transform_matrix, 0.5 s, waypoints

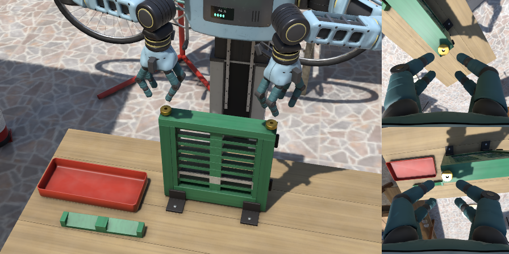R 451 -136 1170, 0 0 -100, 11 99 0, 35, tips 19 -26 131, 19 25 131, -19 25 131, -19 -25 131. L 445 152 1170, 0 -1 -100, -75 66 0, 36, tips 19 26 131, 19 -26 131, -19 -26 131, -19 26 131. Base. Camera 1393 150 1987, -70 -16 -69, -21 98 -2
right matrix: -0.994 0.107 0.005 0.451 0.107 0.994 -0.002 -0.136 -0.005 -0.001 -1.000 1.170; gripper: 0.035; thumb: 0.019 -0.026 0.131; index: 0.019 0.025 0.131; middle: -0.019 0.025 0.131; ring: -0.019 -0.025 0.131
left matrix: -0.659 -0.752 -0.001 0.445 -0.752 0.659 -0.008 0.152 0.007 -0.004 -1.000 1.170; gripper: 0.036; thumb: 0.019 0.026 0.131; index: 0.019 -0.026 0.131; middle: -0.019 -0.026 0.131; ring: -0.019 0.026 0.131
base: 0.000 0.000 0.000

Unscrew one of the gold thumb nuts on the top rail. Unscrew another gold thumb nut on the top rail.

right matrix: -0.994 0.107 0.006 0.455 0.107 0.994 0.001 -0.135 -0.006 0.001 -1.000 1.157; gripper: 0.034; index: 0.019 0.024 0.131; middle: -0.019 0.024 0.131; ring: -0.019 -0.024 0.131
left matrix: -0.665 -0.746 0.000 0.448 -0.746 0.665 -0.004 0.153 0.003 -0.002 -1.000 1.157; gripper: 0.035; thumb: 0.019 0.025 0.131; index: 0.019 -0.025 0.131; middle: -0.019 -0.025 0.131; ring: -0.019 0.025 0.131
base: 0.000 -0.001 0.000
